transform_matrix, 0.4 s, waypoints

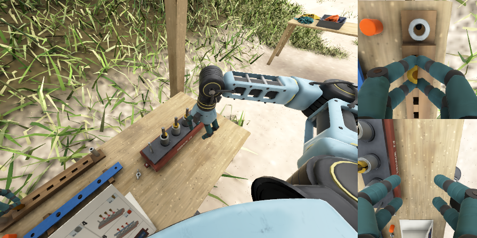R 374 -218 250, 0 0 -100, -91 -42 0, 44, tips 19 -30 131, 19 31 131, -19 31 131, -19 -30 131. L 421 557 76, -1 0 -100, 91 42 0, 0, tips 19 5 131, 19 -7 132, -19 -8 131, -19 5 131. Base. Camera 125 -27 677, 59 -23 -77, -36 -93 0
right matrix: 0.424 -0.906 0.001 0.374 -0.906 -0.424 -0.002 -0.218 0.002 0.000 -1.000 0.250; gripper: 0.044; thumb: 0.019 -0.030 0.131; index: 0.019 0.031 0.131; middle: -0.019 0.031 0.131; ring: -0.019 -0.030 0.131
left matrix: -0.416 0.909 -0.006 0.421 0.909 0.416 0.003 0.557 0.006 -0.004 -1.000 0.076; gripper: 0.000; thumb: 0.019 0.005 0.131; index: 0.019 -0.007 0.132; middle: -0.019 -0.008 0.131; ring: -0.019 0.005 0.131
base: 0.000 0.000 0.000

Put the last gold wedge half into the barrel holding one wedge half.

right matrix: 0.424 -0.906 0.002 0.373 -0.906 -0.424 -0.001 -0.218 0.001 -0.001 -1.000 0.250; index: 0.019 0.030 0.131; middle: -0.019 0.032 0.131; ring: -0.019 -0.031 0.131
left matrix: -0.285 0.958 -0.004 0.425 0.958 0.285 0.003 0.494 0.004 -0.003 -1.000 0.125; thumb: 0.019 -0.001 0.129; index: 0.019 0.001 0.128; middle: -0.019 -0.002 0.129; ring: -0.019 -0.001 0.128
